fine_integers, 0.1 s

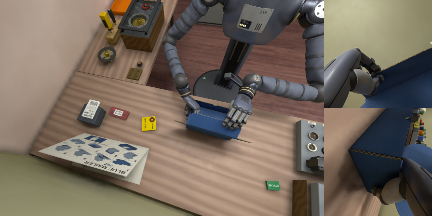R 582 -111 34, 77 5 -64, -10 99 -5, 4, tips 14 38 123, 20 56 125, 3 57 124, -12 56 121, -28 56 110. L 618 54 265, 82 -16 -55, -57 -6 -82, 0, tips 17 -46 120, 20 -57 125, 5 -56 124, -13 -55 122, -28 -57 109. Base. Camera 885 -24 929, -30 -27 -91, -44 89 -11
58222,-11076,3405,-1448,22635,-36,373,1371,3785,12315,1969,5633,12467,335,5681,12396,-1239,5639,12137,-2837,5575,10952,61763,5358,26501,-16621,16971,-10548,0,1665,-4580,12027,1982,-5651,12511,518,-5613,12401,-1278,-5495,12230,-2767,-5748,10935,0,0,0

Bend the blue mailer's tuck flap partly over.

58255,-11074,2130,-1495,22672,-46,0,1879,6617,10903,1971,4025,11790,399,5064,12124,-1181,5222,11963,-2792,5499,10932,63692,5541,24101,-16652,16825,-10603,0,1884,-7270,10426,1979,-3085,11192,511,-4588,11887,-1189,-4816,11935,-2567,-5448,10835,-4,0,3
